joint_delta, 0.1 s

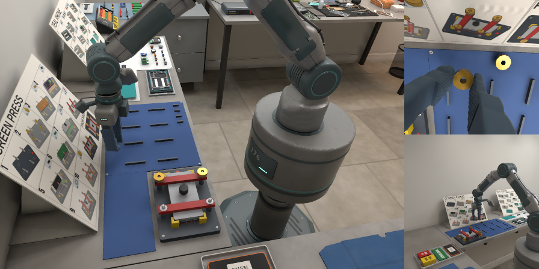R joints 13 39 91 -3 51 -161, 612 -146 63, -2 -3 -100, -51 -86 4, 26. Torso joints 106. Base. Camera 754 540 657, -41 -65 -64, -87 49 6

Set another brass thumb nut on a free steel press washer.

R456469527501504504495 B500500500
